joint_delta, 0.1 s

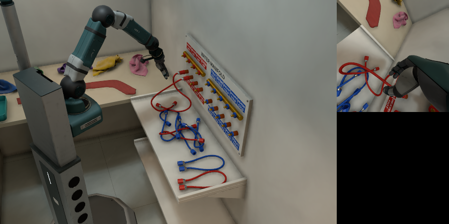R joints 1 31 104 18 -57, 625 -30 1029, 7 -51 -86, 67 66 -33, 35, tips 15 22 125, 21 71 126, 4 73 125. Torso joints 718. Base. Camera -601 -1246 2046, 58 56 -59, 70 -72 0

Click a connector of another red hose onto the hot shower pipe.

R477535526427685499t500500500i500501500m500498500 B500500500
